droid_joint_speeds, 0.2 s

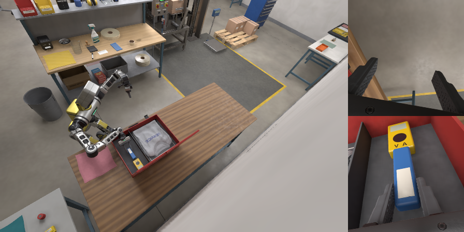R joints 100 39 -106 111 -139 102 112, 535 -249 50, 64 -56 -53, -66 -75 0, 34. L joints 131 66 -90 109 -68 112 -112, 364 303 212, 17 0 -99, -35 93 -6, 85. Torso joints 249. Base. Camera 873 -835 1512, 0 60 -80, 98 18 13

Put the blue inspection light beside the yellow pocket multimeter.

[-0.04, 0.01, -0.06, -0.02, -0.12, -0.03, 0.03, 1.00, 0.00, 0.00, 0.00, 0.00, 0.00, 0.00, 0.00, 0.23, 0.000, 0.000, 0.000, 0.00]
